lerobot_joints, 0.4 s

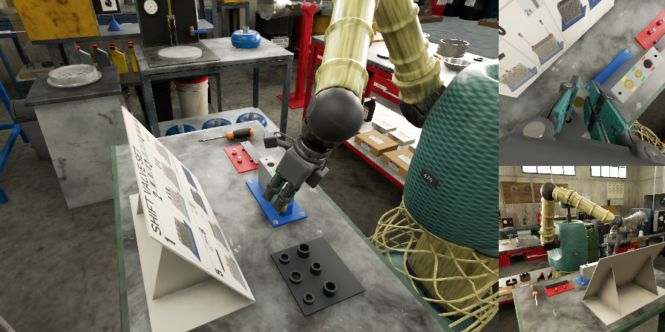R joints 145 3 48 100 -54 -69 120, 691 69 132, 24 -29 -93, -79 -61 -1, 19. Torso joints 480. Camera 876 511 554, -21 -78 -59, -97 26 1
{"j1.pos": 144.6, "j2.pos": 2.9, "j3.pos": 47.8, "j4.pos": 100.2, "j5.pos": -54.3, "j6.pos": -69.4, "j7.pos": 120.3, "grip.pos": 17, "t1.pos": 479.8}

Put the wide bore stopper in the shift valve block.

{"j1.pos": 149.1, "j2.pos": 11.9, "j3.pos": 44.4, "j4.pos": 107.9, "j5.pos": -56.8, "j6.pos": -69.2, "j7.pos": 117.5, "grip.pos": 12, "t1.pos": 479.7}
